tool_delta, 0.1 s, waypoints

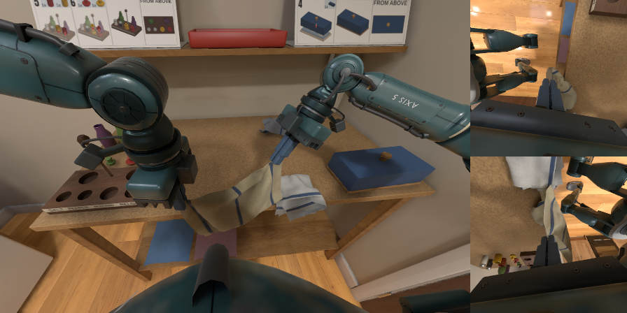R 105 264 292, -45 88 -16, 34 1 -94, 2. L -107 269 170, 0 100 1, 5 -1 100, 2. Base. Head -6 41. Camera 476, 0 66 75, 100 0 0

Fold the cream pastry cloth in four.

R501499500500500500498 L499500499500500501498 B500500500 E501500
